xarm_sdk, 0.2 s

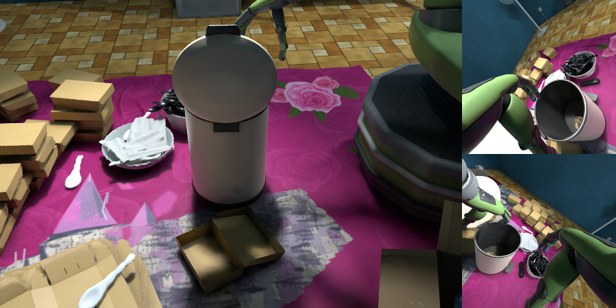R 550 -182 599, 0 0 -100, 100 0 0, 118, tips 15 -28 141, 23 110 144, 6 110 144. L 655 24 499, 14 21 -97, -83 56 0, 100, tips 15 17 143, 24 -98 144, 6 -98 144. Camera 790 982 973, -4 -76 -65, -100 7 -2
right.set_servo_cartesian([549.6, -181.9, 599.1, 179.9, 0.0, 90.0])
right.set_gripper_position(850)
right.move_thumb(15.1, -27.7, 140.8)
right.move_index(23.2, 110.2, 143.8)
right.move_middle(6.2, 110.4, 143.8)
left.set_servo_cartesian([654.8, 24.4, 498.6, -179.8, 14.6, -123.7])
left.set_gripper_position(716)
left.move_thumb(14.9, 16.5, 142.6)
left.move_index(23.5, -97.8, 143.8)
left.move_middle(6.1, -98.2, 143.7)

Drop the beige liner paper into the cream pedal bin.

right.set_servo_cartesian([549.6, -181.7, 599.2, 179.9, 0.0, 90.0])
left.set_servo_cartesian([641.4, 26.8, 504.9, -180.3, 14.6, -123.8])
left.set_gripper_position(719)
left.move_thumb(15.1, 16.6, 142.5)
left.move_index(23.4, -97.3, 143.4)
left.move_middle(6.1, -98.4, 143.7)
